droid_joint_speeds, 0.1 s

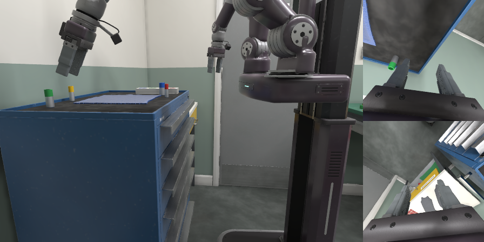R joints 58 -6 18 124 3 36 -15, 223 -431 1070, 10 -9 -99, 71 70 0, 60. L joints 7 47 5 57 0 46 0, 679 264 1076, 41 5 -91, -12 99 0, 60. Torso joints 737. Base. Camera 337 887 1071, 5 -98 -21, -100 -5 -1

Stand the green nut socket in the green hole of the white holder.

[-0.06, 0.05, 0.00, -0.04, -0.03, 0.00, 0.08, 0.36, -0.01, 0.11, -0.04, -0.12, -0.02, 0.07, 0.02, 0.36, 0.000, 0.048, -0.010, -0.06]
